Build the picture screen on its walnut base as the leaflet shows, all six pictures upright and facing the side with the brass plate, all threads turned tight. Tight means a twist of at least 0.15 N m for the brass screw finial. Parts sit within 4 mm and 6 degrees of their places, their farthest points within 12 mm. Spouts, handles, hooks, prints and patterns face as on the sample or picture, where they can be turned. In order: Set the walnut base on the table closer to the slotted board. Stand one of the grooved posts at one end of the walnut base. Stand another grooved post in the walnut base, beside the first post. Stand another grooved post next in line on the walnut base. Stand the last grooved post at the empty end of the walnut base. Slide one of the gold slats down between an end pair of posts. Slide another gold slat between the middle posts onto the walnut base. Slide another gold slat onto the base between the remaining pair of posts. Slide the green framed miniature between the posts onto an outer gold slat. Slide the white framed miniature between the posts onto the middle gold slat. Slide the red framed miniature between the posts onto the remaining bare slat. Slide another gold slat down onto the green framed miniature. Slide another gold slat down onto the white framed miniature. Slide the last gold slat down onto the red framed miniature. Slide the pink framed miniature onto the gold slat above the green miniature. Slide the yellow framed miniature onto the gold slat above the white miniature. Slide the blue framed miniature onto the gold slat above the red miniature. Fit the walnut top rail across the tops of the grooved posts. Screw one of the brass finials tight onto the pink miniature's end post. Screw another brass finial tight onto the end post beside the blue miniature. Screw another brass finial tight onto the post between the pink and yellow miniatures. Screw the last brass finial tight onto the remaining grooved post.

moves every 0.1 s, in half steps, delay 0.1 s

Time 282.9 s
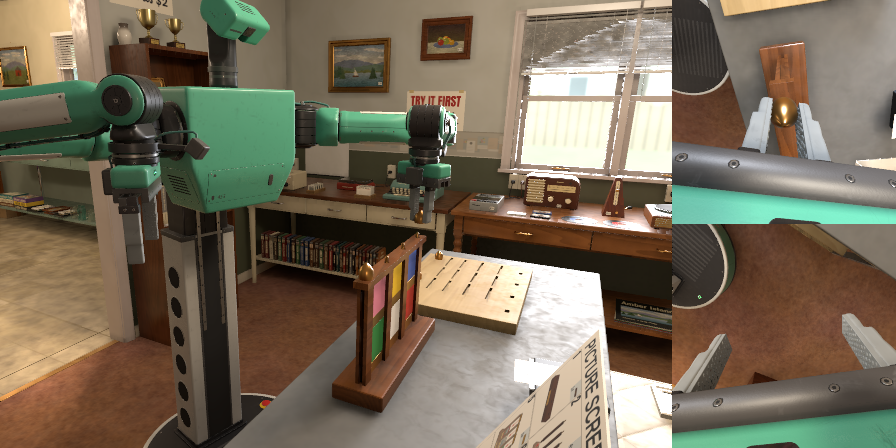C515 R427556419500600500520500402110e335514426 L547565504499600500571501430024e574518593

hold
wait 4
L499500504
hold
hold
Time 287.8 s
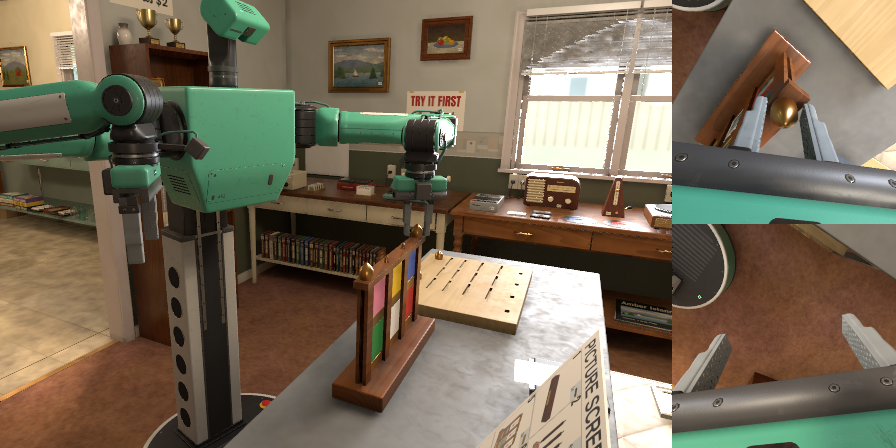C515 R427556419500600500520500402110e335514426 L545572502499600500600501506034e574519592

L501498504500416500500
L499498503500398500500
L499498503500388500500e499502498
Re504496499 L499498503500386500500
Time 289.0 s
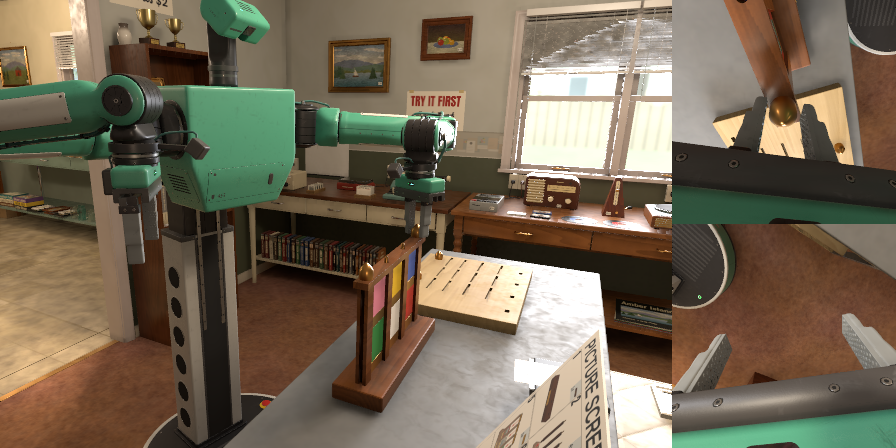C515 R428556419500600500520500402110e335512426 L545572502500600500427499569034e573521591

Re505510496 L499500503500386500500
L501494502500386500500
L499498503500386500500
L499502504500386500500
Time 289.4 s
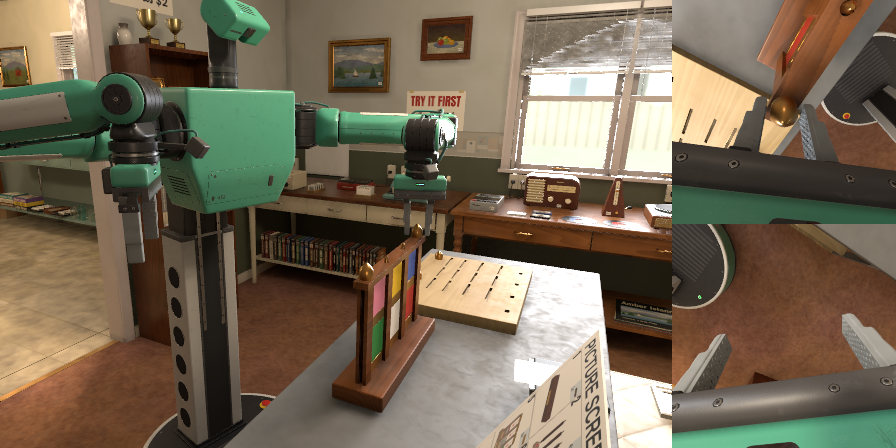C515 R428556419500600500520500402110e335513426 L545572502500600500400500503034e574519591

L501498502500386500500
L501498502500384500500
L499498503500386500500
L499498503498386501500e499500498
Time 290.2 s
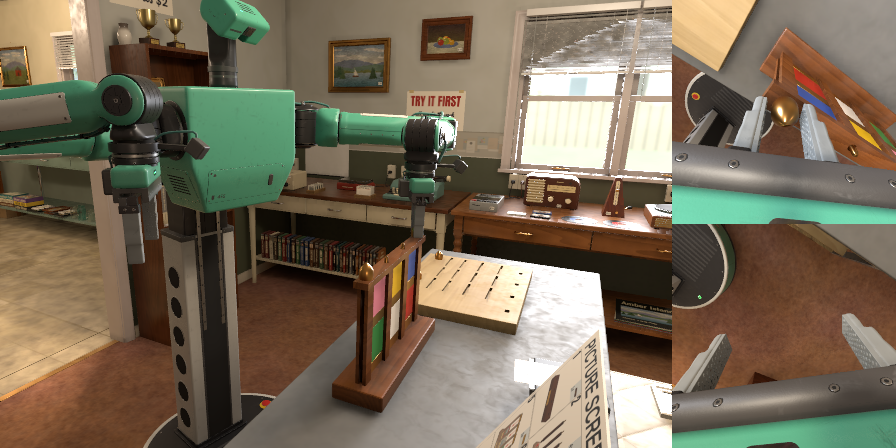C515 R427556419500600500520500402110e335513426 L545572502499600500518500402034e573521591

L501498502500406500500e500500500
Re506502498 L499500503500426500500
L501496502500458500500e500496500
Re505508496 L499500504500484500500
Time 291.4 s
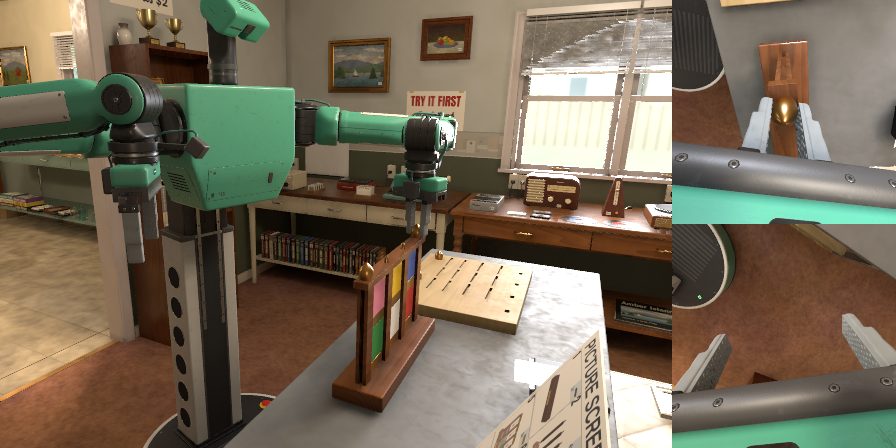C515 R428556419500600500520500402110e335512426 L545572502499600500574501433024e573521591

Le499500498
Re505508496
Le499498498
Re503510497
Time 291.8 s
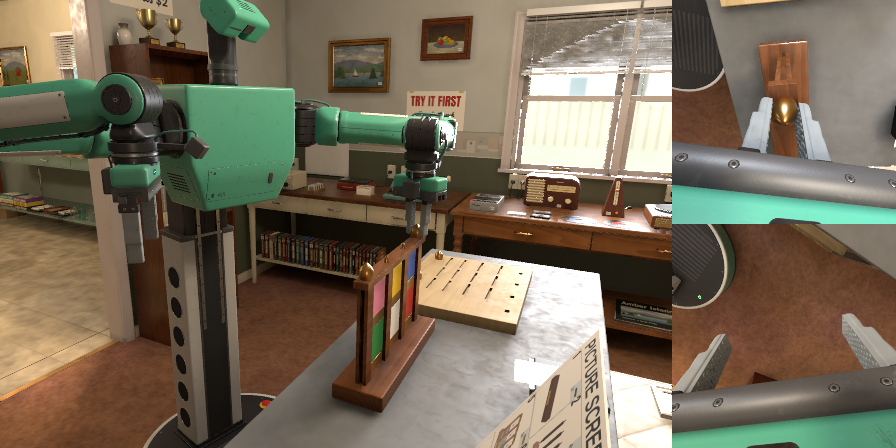C515 R428556419500600500520500402110e335512426 L545572502499600500574501433024e573521591

Le499496498
Re506502498
Le499498498
Re505510496
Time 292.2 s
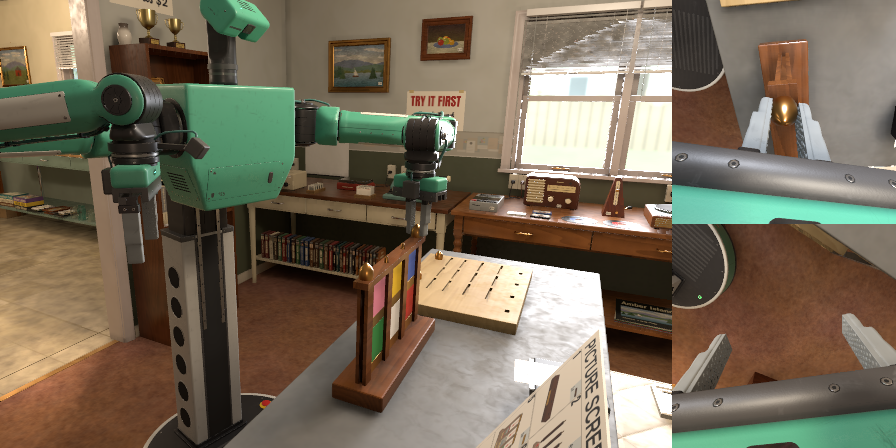C515 R427557419500600500520500402110e335512426 L545572502499600500574500433024e573521591

Le500498500
Re504504499
Le499498498
Re505508496
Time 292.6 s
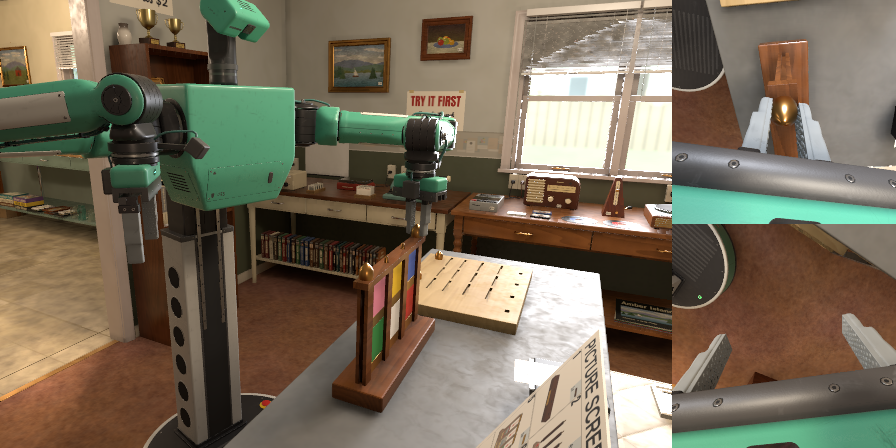C515 R427557419500600500520500402110e335512426 L545572502499600500574501433024e573522591

Le499496498
Re503512497
Le499498498
Re508504498
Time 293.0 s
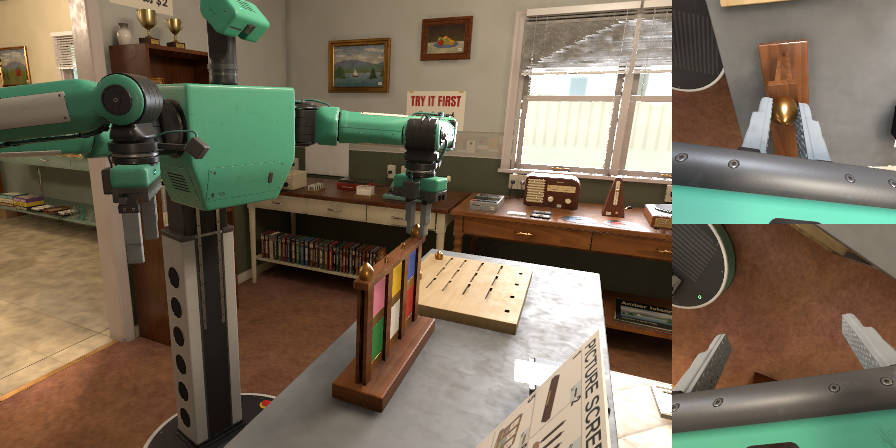C515 R427557419500600500520500402110e335513426 L545572502499600500574501433024e573522591

Le499496498
Re501508497
Le499498498
Re506506498
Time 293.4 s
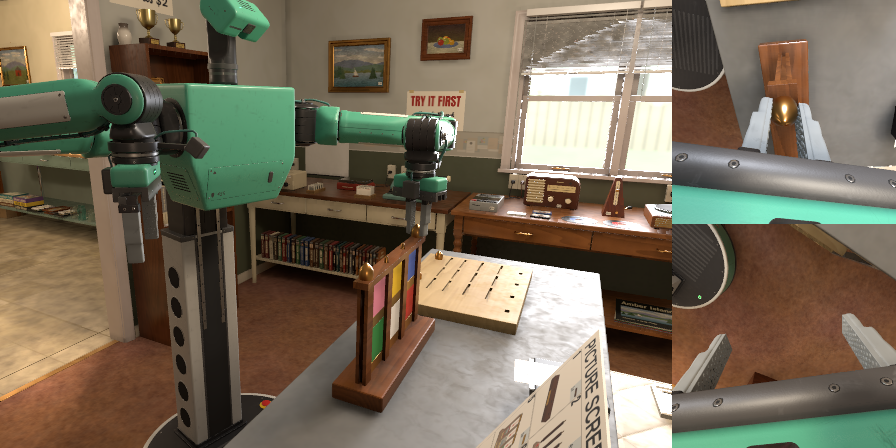C515 R427557419500600500520500402110e335513426 L545572502499600500574500433024e573522591

Le499496498
Re505508496
Le499496498
Re503512497
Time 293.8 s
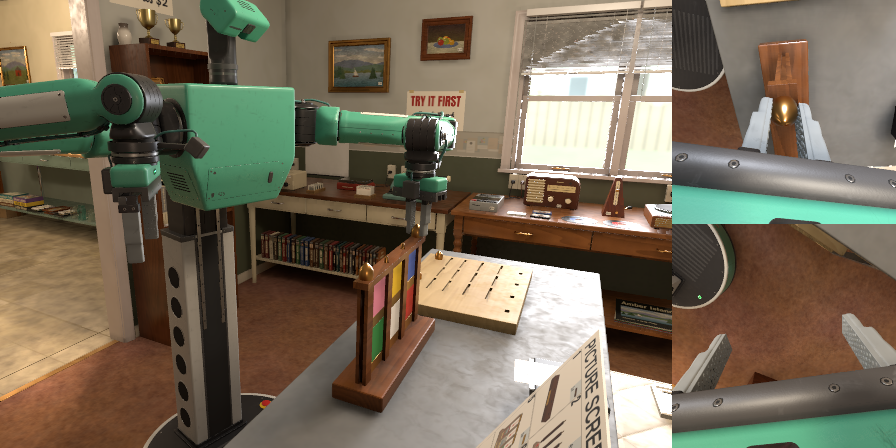C515 R428556419500600500520500402110e335512426 L545572502499600500574500433024e573521591

L499502503500504500500e500498500
Re501506497 L499502503500528500500e501500496
L499502503500556500500
L501502504500584500500
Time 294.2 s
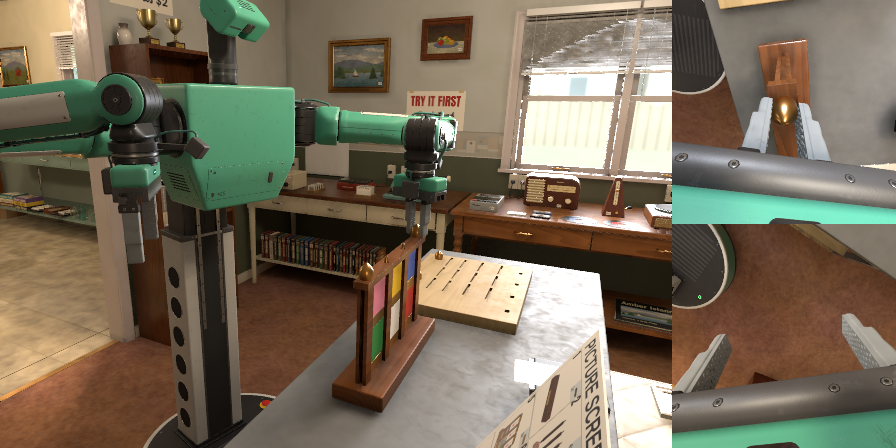C515 R427556419500600500520500402110e335513426 L545572502500600500568500427024e573521591

L501502504500604500500e500500500
L501502504500612500500
L499502504500614500500
L499502504500616500500e499500498
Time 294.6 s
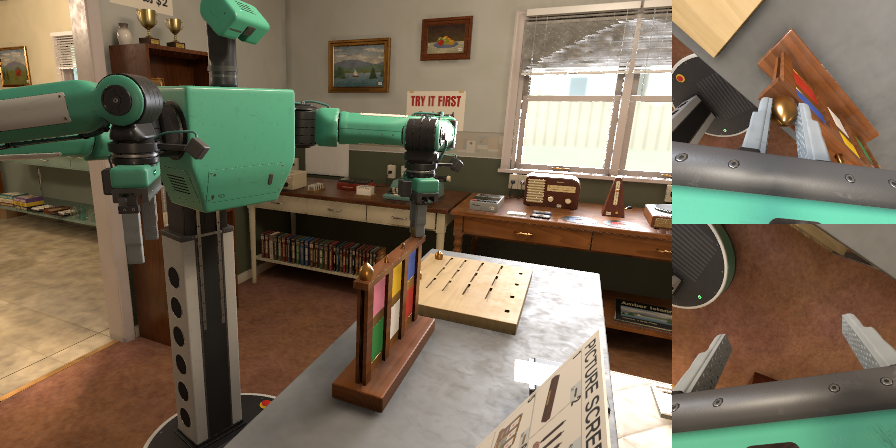C515 R427556419500600500520500402110e335513426 L545572502499600500496500400024e573521591

L499502503500616500500
L499502503500616500500
L499502504500616500500
L501502504500614500500e501496497
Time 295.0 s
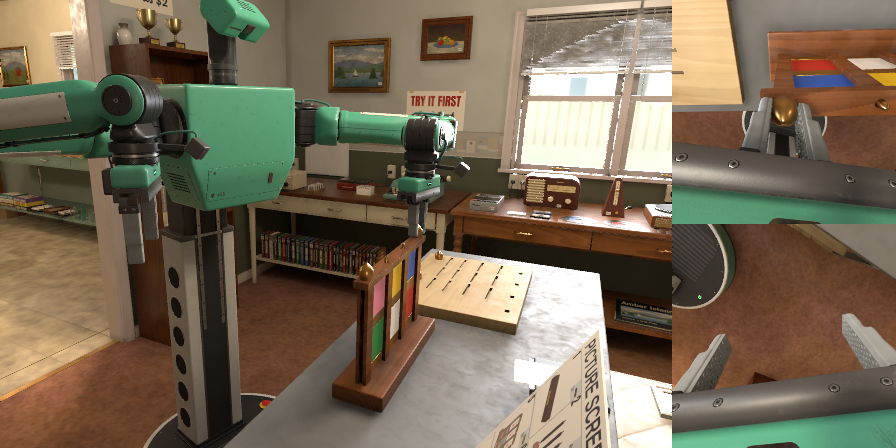C515 R427556419500600500520500402110e335513426 L545572502499600500423500436024e573521591

Re503508497 L501502504500614500500
L501502504500616500500
L499502503500616500500
L499502504500614500500
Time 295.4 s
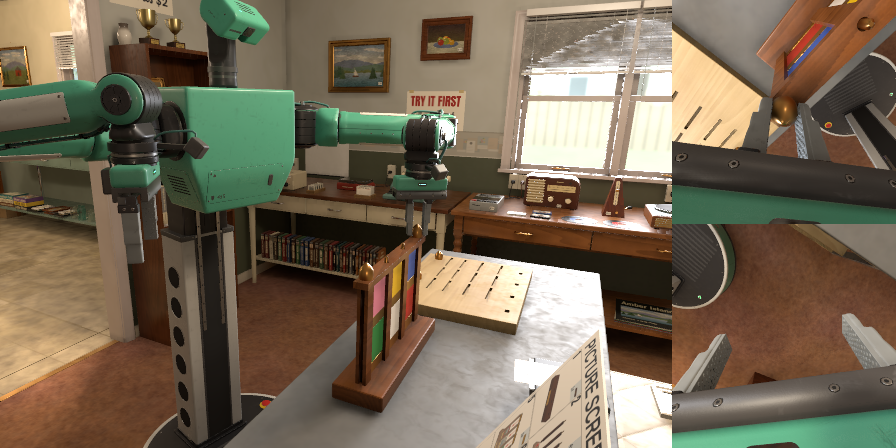C515 R427556419500600500520500402110e335513426 L545572502499600500400499504024e574520592

L499502504500614500500
L501502504500616500500
L501502502500616500500
L501502502500614500500e501494496
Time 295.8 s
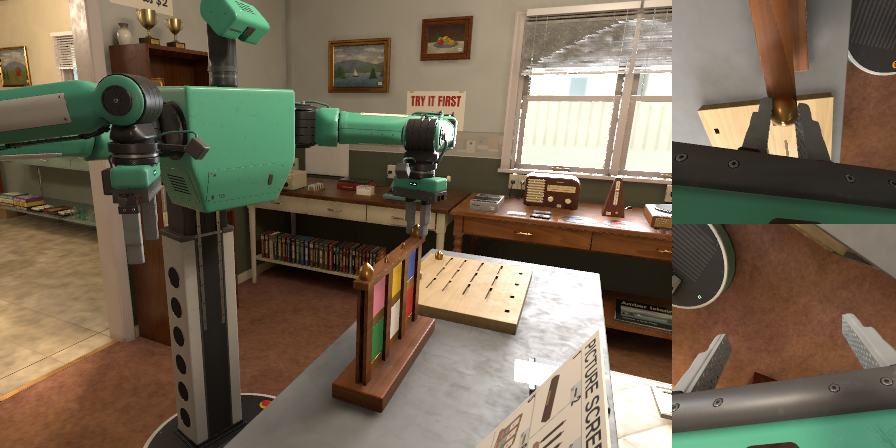C515 R427556419500600500520500402110e335514426 L545572502499600500436500577024e573521591

Re504496499 L499502504499614498500
L499502504499616498500e499500496
L501502504500614500500
L501502504500614500500
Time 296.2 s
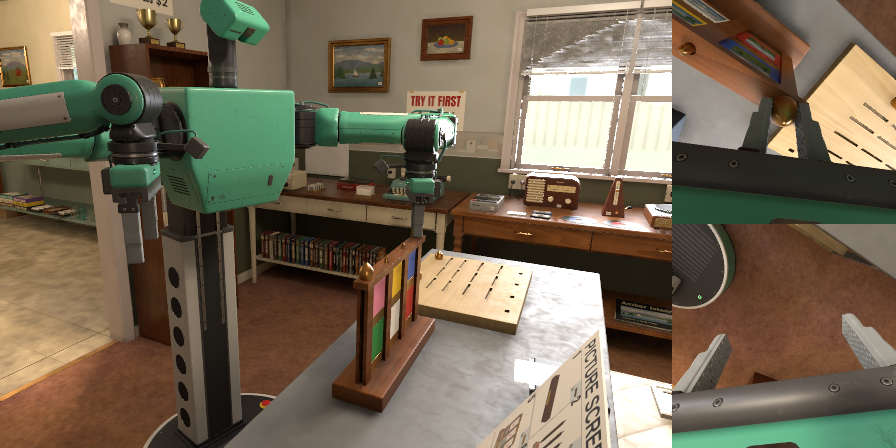C515 R427556419500600500520500402110e335513426 L545572502500600500514500599024e574519591

L501502504500614500500
L499502503500614500500e500498500
Re503502497 L499502503500612500500
L499502504500596500500e500494494
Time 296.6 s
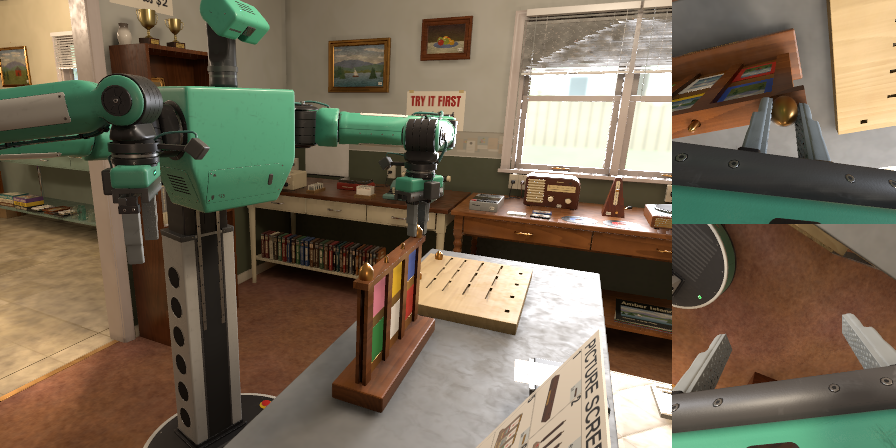C515 R427556419500600500520500402110e335512426 L545572502499600500583501556024e573520591

Re506506498 L501502504500574500510
L501500502500542500500e499502498
L501498502
hold
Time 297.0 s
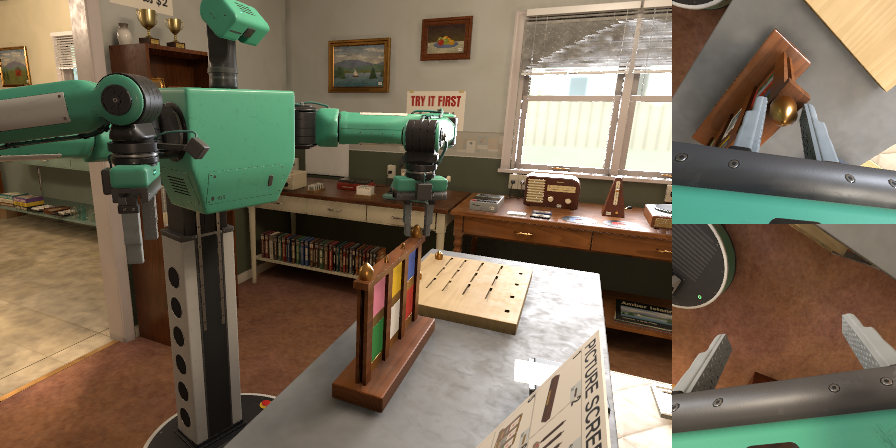C515 R428556419500600500520500402110e335512426 L545572502499600500600501504034e573520591

L499496504500494500500
L499496503500468500500
L499498503500436500500
L501498502500408500500e501498496
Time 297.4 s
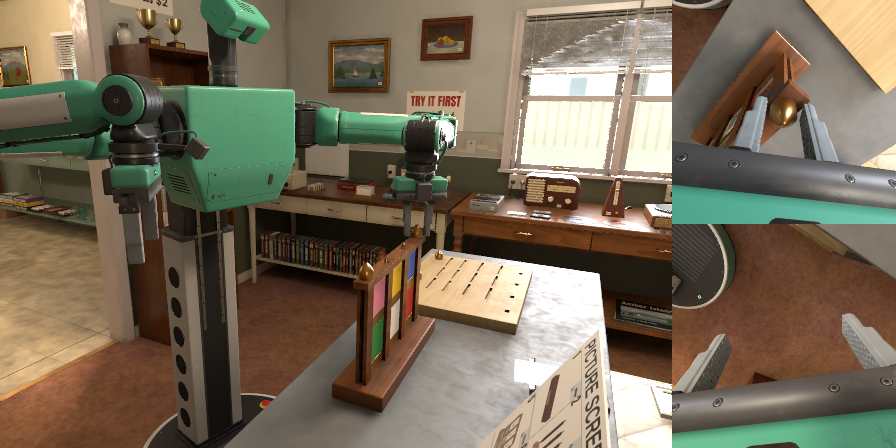C515 R427556419500600500520500402110e335513426 L545572502499600500598501520034e573521591

Re505506496 L501498502500392500500
L501496502500388500500
L499496503500386500500
L497504505500386500500
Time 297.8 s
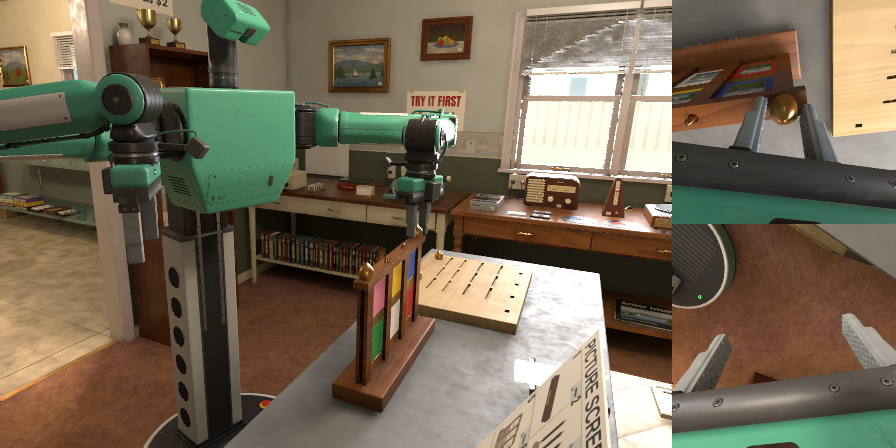C515 R427556419500600500520500402110e335513426 L545572502499600500556500583034e574519591

L499500504500386500500
L501498504500386500500
L501498502500386500500e499502498
Re503500497 L499498503500386500500
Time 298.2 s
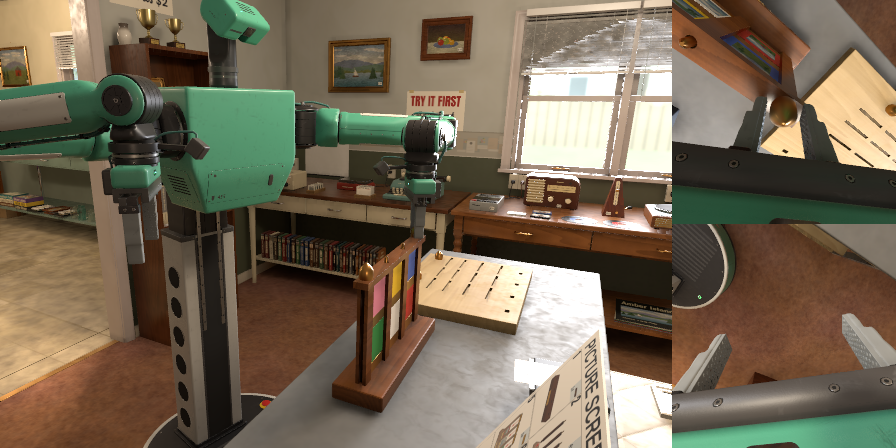C515 R427556419500600500520500402110e335513426 L545572502500600500487500599034e574521592

L499498503500386500500e500496494
Re506504498 L499500503501384502500
L501496502500386500500
L499498504500386500500
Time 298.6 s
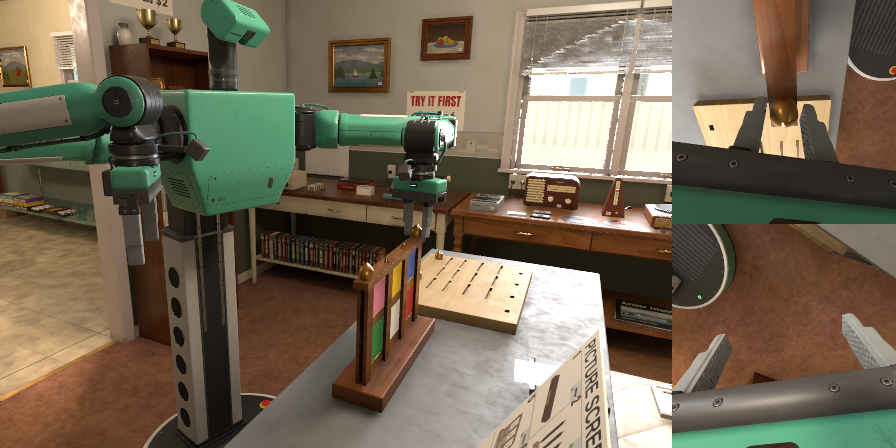C515 R427557419500600500520501402110e335514426 L545572502499600500418499557034e574520591

L499502504500386500500
L501498502500386500500
L501498502500388500500
L499498503501400502500
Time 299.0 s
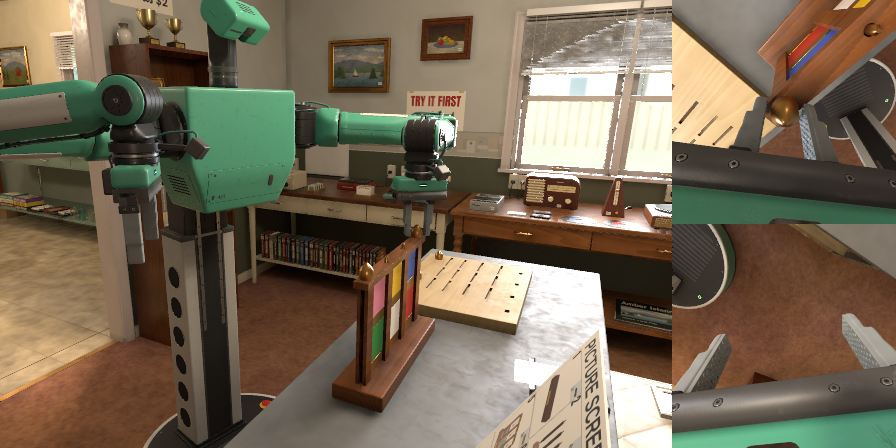C515 R427556419500600500520500402110e335513426 L545572502500600500406500467034e573521591

L499498503500418500500e500500500
Re505502496 L499500503500452500500
L499500503500482500500e501498502
Re503510497
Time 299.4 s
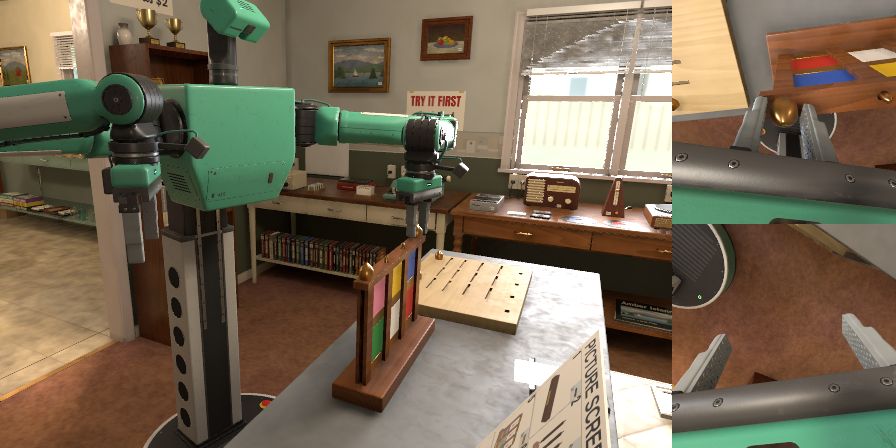C515 R428556419500600500520500402110e335512426 L545572502500600501432500427034e573521591

L501496502498500501466e501496502
L499500504
hold
hold
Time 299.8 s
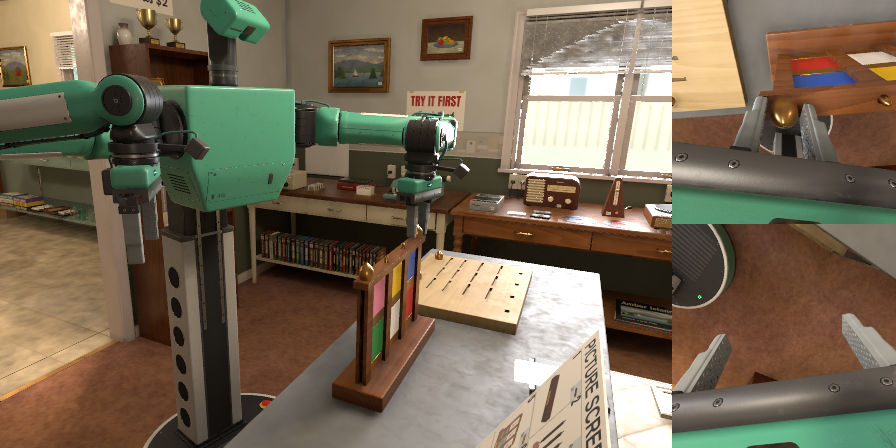C515 R428556419500600500520500402110e335513426 L545572502499600500433499426034e573521591

hold
hold
hold
hold
L499498503500506500500
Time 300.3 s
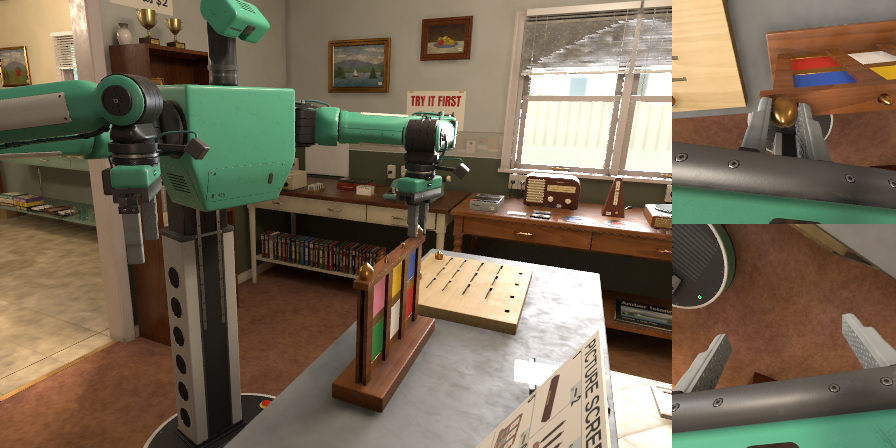C515 R427556419500600500520500402110e335513426 L545572502499600500433499426024e573521591

L499500503500532500500
L499500503500564500500
L499500503500592500500
L501500502500606500500
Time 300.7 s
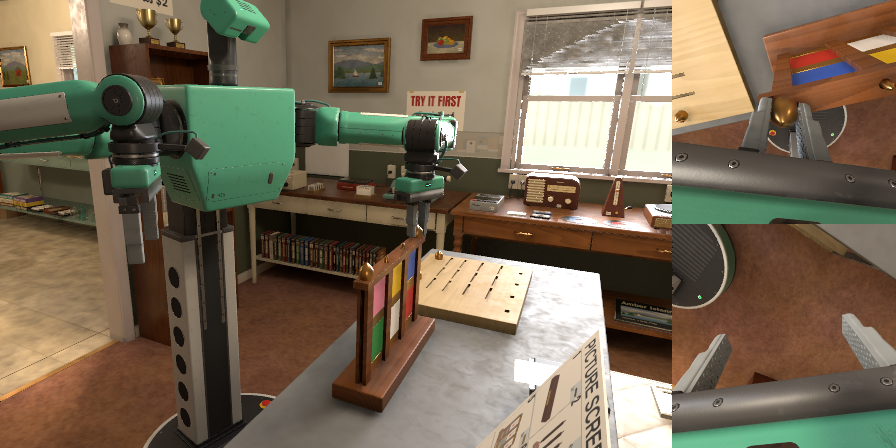C515 R427556419500600500520500402110e335513426 L545572502499600500417499444024e573521591

L501500504500612500500e501496497
Re503506497 L499500504500614500500
L499500504500614500500
L501500502498614501500
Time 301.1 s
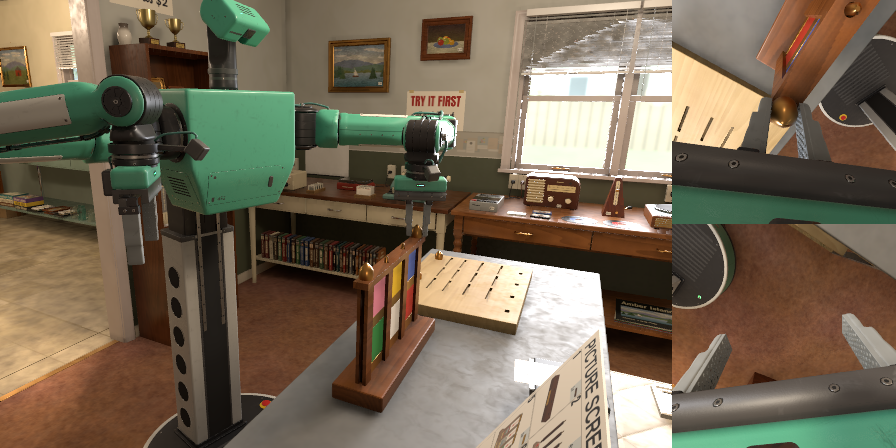C515 R427557419500600500520500402110e335515426 L545572502499600501402499520024e574520591

L501500502498614501500
L499500503500614500500
L499500503499614498500
L499500504500616500500e499500498
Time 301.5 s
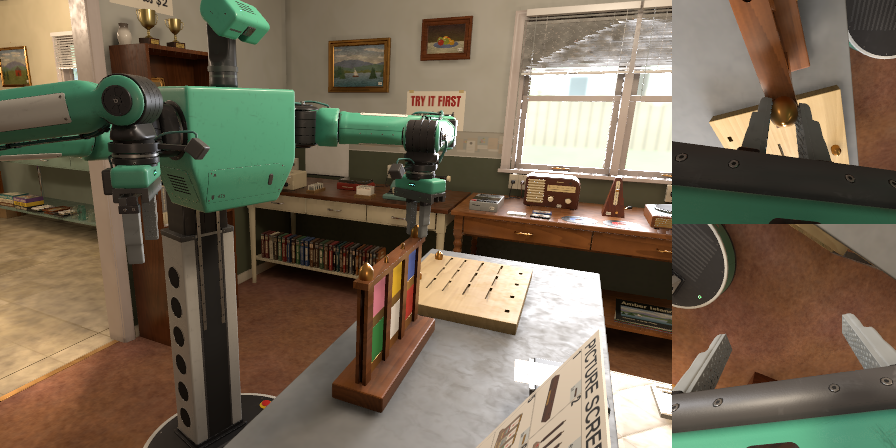C515 R427556419500600500520500402110e335514426 L545572502499600500449499586024e573521591

L501500504500614500500
L501500504500614500500
L499500504500614500500e501498497
Re506502498 L499498503500616500500
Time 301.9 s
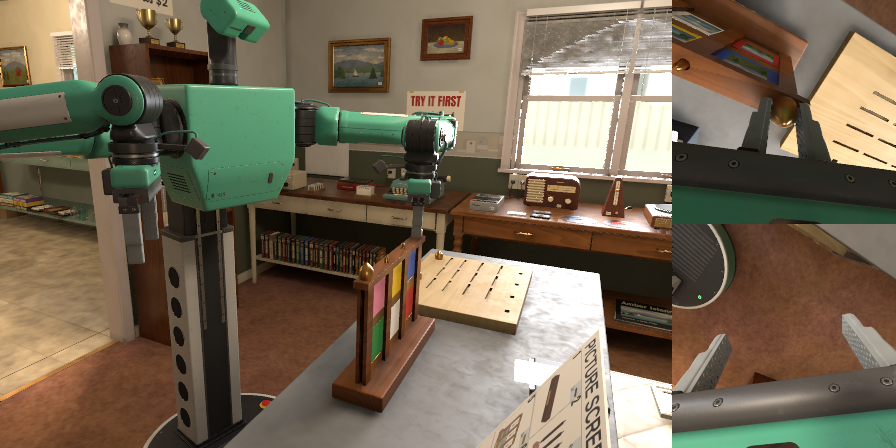C515 R427556419500600500520500402110e335514426 L545572502499600500539500592024e573520591

L501498502500614500500
L501498502498612501500
L499500504498600501500
L499498504500584500500
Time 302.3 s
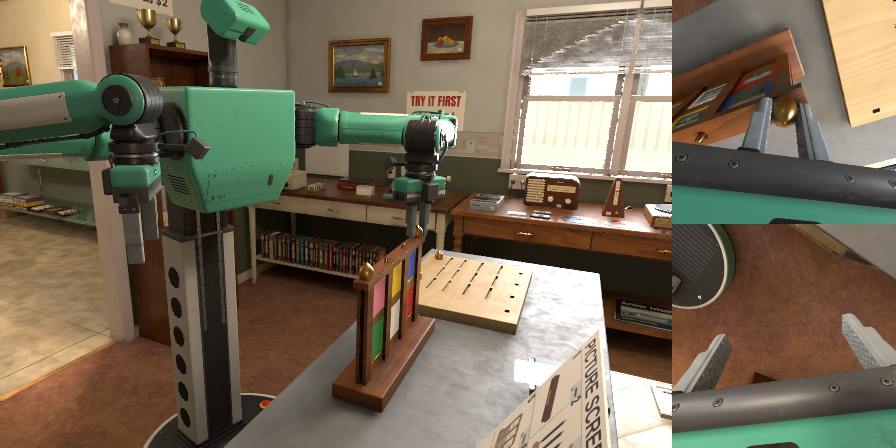C515 R427556419500600500520500402110e335513426 L545573502499600500594501534024e574520591

L499498503500550500500
L501498502
hold
hold
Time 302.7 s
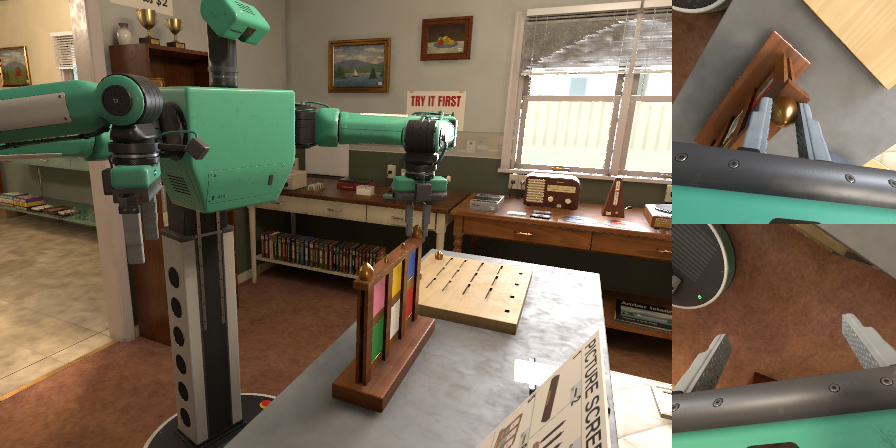C515 R427556419500600500520500402110e335513426 L545573502499600501600500504024e573520591

L499498503498500501510
hold
hold
hold
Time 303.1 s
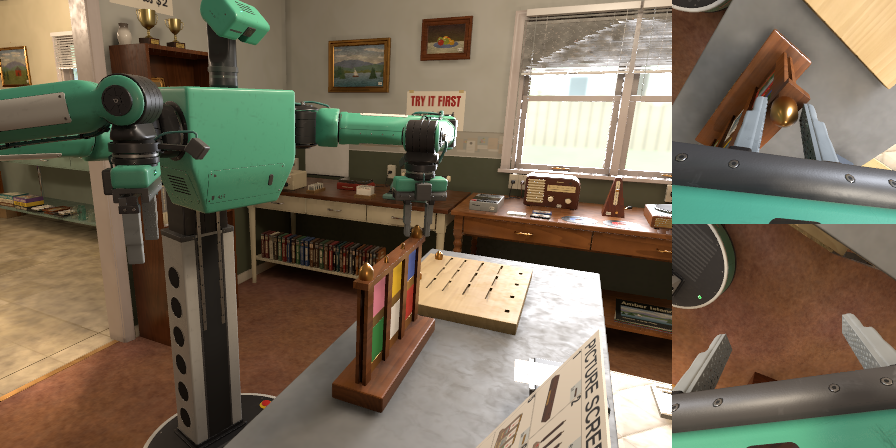C515 R427556419500600500520500402110e335513426 L545572502499600500600501504034e574520591

L501500504500484500500
L501500504500454500500
L499498503500424500500e499498498
Re503502497 L499498503500402500500
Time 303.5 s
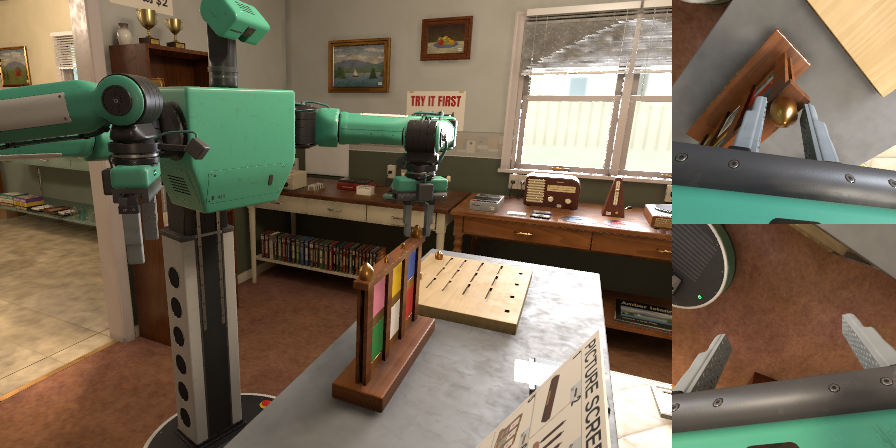C515 R427556419500600500520500402110e335512426 L545573502499600500597501526034e573521592

L499500503500392500500e500494494
Re503510497 L499502504502386499500
L501494502500386500500e499498498
L499496503500386500500
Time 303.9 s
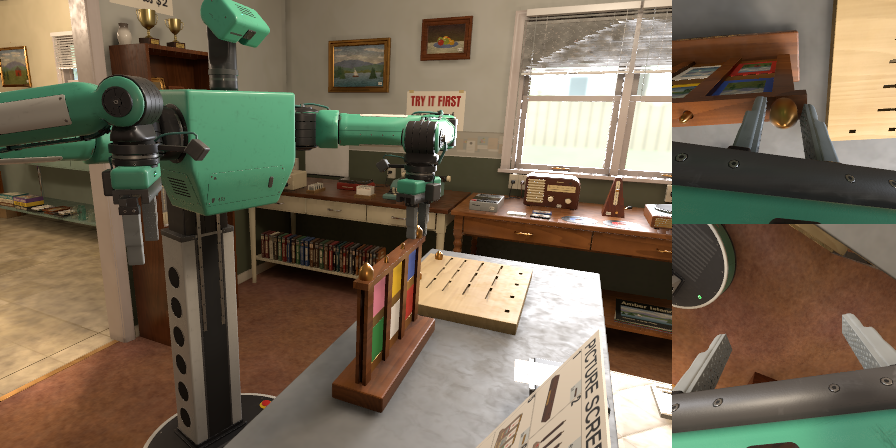C515 R427556419500600500520500402110e335515426 L545573502500600500558500582034e574519591

L499502504500386500500
L501498502500386500500e501500496
Re506500498 L499500503500386500500
L499498503500386500500
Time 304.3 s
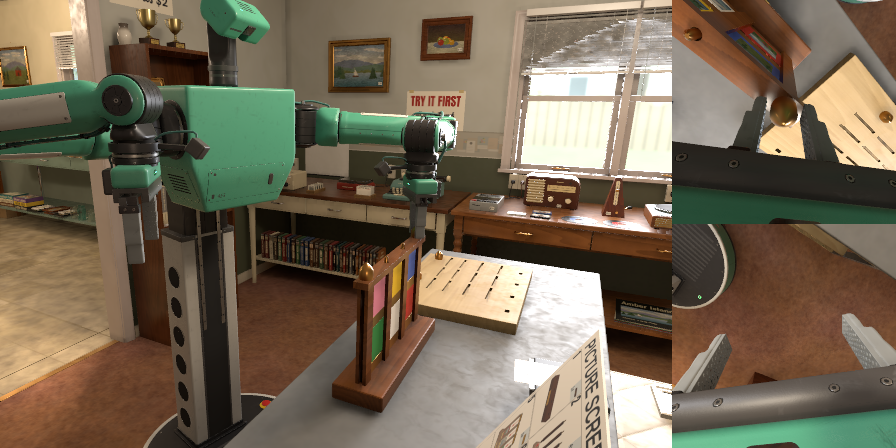C515 R427556419500600500520500402110e335514426 L545573502500600500479500598034e573521591

L499496503500386500500
L499502504501386502500
L501498502500386500500
L501498502500386500500e500502500
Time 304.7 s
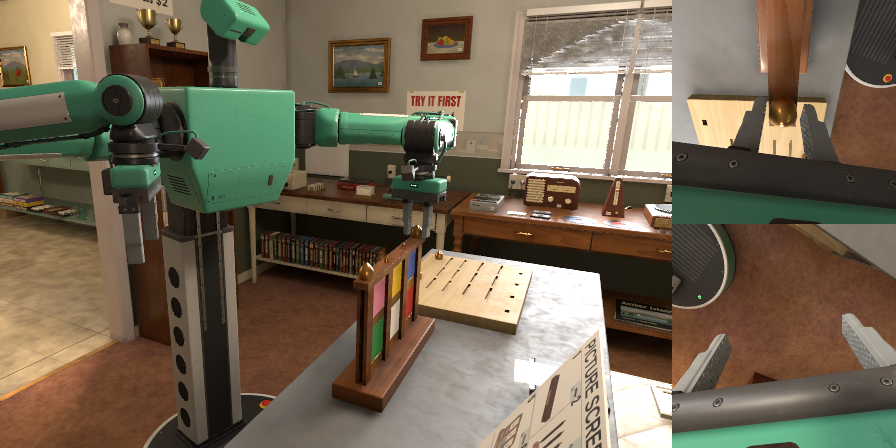C515 R427556419500600500520500402110e335513426 L545573502499600500409499541034e573521591

Re505502496 L499498503500386500500
L499498504500384500500e501500502
L499500504500386500500
L501498502500386500500e501500502
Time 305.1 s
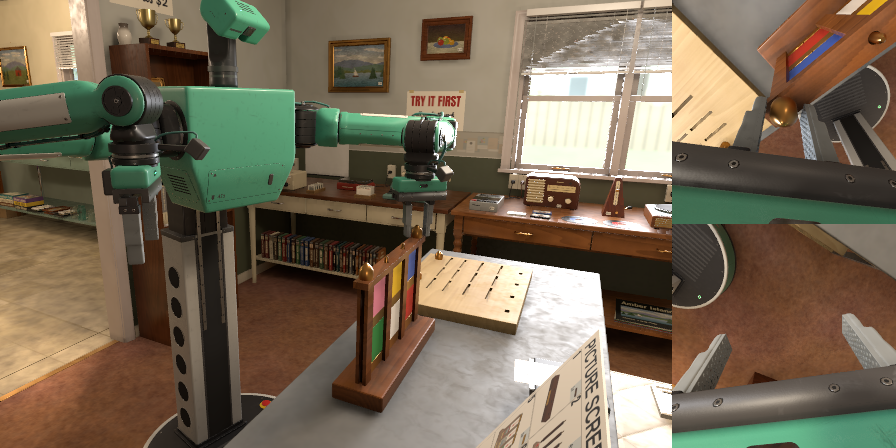C515 R427557419500600500520500402110e335513426 L545573502500600501405500469034e573521591

Re503506497 L499500503500386500500
L499498503500386500500e500500500
Re506502498 L499498503500394500500
L501498502498410501500e501498502
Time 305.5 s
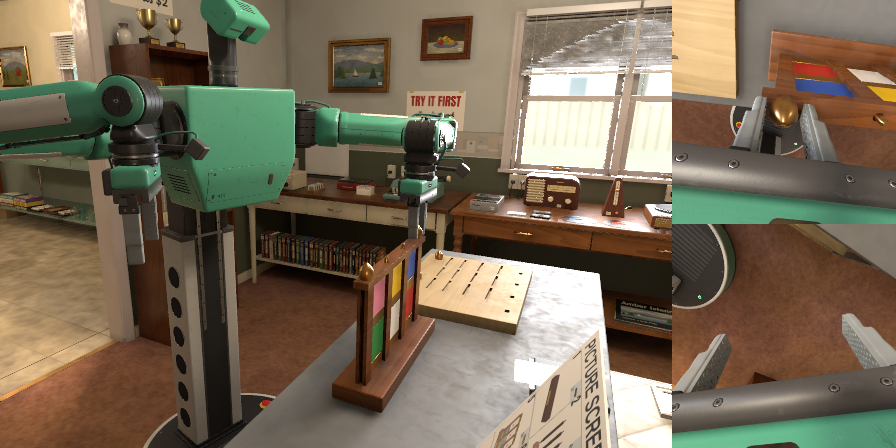C515 R427556419500600500520500402110e335513426 L545573502499600501459500409034e573522591

L499500504500438500500
L501494502500470500500
hold
hold
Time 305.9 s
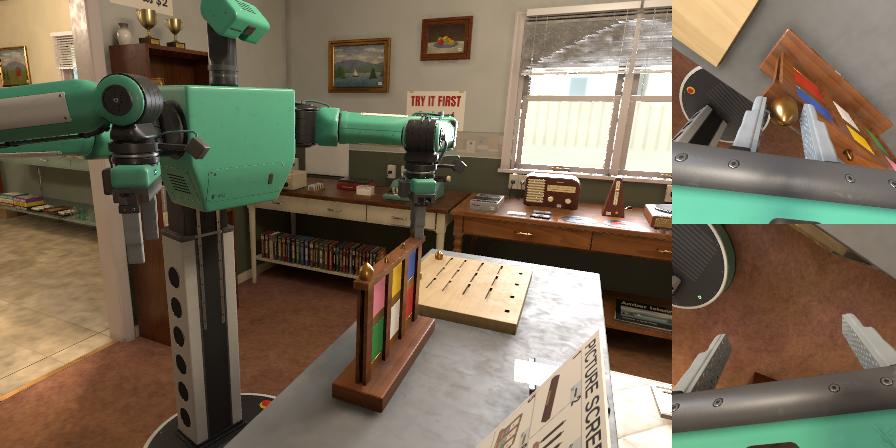C515 R427556419500600500520500402110e335512426 L545573502499600501505501400034e573521591

L499498504500502500466
hold
hold
hold
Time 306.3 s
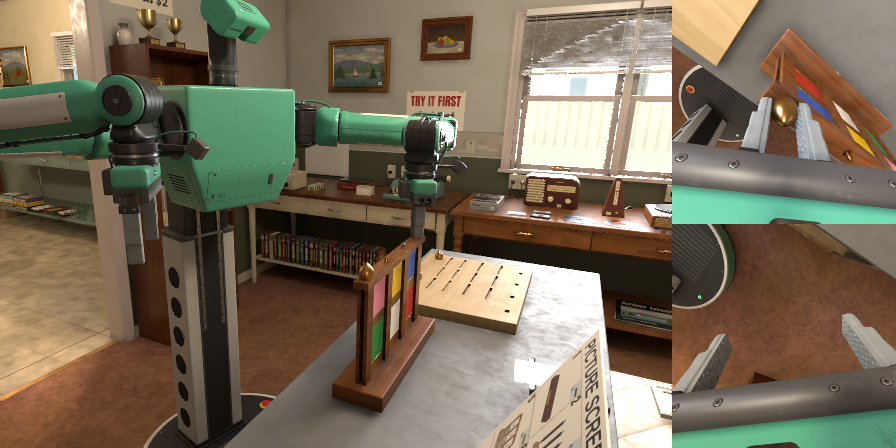C515 R427556419500600500520500402110e335513426 L545573502499600501504501400024e573521591

L501498502500512500500
L501498502500536500500
L499498503498564501500
L499498503498590501500
